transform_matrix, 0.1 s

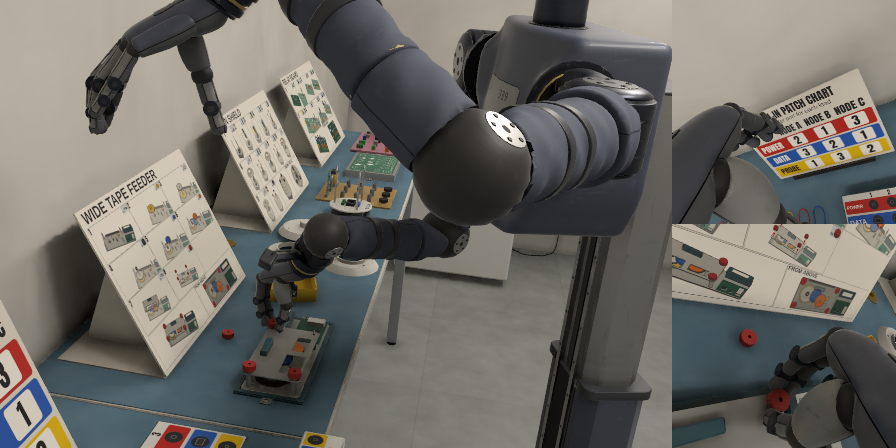R 410 -170 50, 0 0 -100, 58 -82 0, 16, tips 16 31 125, 24 62 126, 6 62 125, -10 40 66, -22 39 60. L 560 254 503, 0 0 -100, -100 0 0, 96, tips 15 12 123, 21 -106 124, 4 -106 125, -13 -107 122, -28 -104 102. Base. Camera 475 1068 699, -12 -93 -35, -99 10 7
right matrix: 0.816 0.578 -0.002 0.410 0.578 -0.816 -0.001 -0.170 -0.002 0.000 -1.000 0.050; gripper: 0.016; thumb: 0.016 0.031 0.125; index: 0.024 0.062 0.126; middle: 0.006 0.062 0.125; ring: -0.010 0.040 0.066; little: -0.022 0.039 0.060
left matrix: 0.000 -1.000 -0.001 0.560 -1.000 0.000 0.000 0.254 0.000 0.001 -1.000 0.503; gripper: 0.096; thumb: 0.015 0.012 0.123; index: 0.021 -0.106 0.124; middle: 0.004 -0.106 0.125; ring: -0.013 -0.107 0.122; little: -0.028 -0.104 0.102
base: 0.000 0.000 0.000

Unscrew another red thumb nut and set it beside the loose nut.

right matrix: 0.591 0.807 -0.001 0.410 0.807 -0.591 -0.002 -0.171 -0.002 0.000 -1.000 0.050; gripper: 0.000; thumb: 0.018 0.052 0.117; index: 0.022 0.052 0.122; middle: 0.006 0.054 0.120; ring: -0.010 0.040 0.063; little: -0.021 0.039 0.057
left matrix: 0.000 -1.000 0.002 0.560 -1.000 0.000 0.000 0.254 0.000 -0.002 -1.000 0.503
